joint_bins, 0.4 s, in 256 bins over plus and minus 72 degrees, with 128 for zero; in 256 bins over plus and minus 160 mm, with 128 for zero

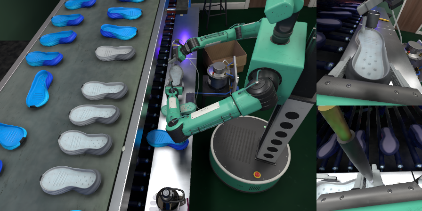R joints 36 41 -50 107 28 -52 32, 675 -176 802, 73 30 -61, 39 -92 1, 15. L joints 63 30 -101 89 -25 8 -94, 592 -47 722, 25 -88 -40, -96 -27 -1, 92. Torso joints 571. Base. Camera 152 981 1920, 32 -53 -78, -92 -38 -11

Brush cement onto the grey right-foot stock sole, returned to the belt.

116 129 130 148 114 118 139 1 128 128 128 128 128 128 128 213 128 128 128 128
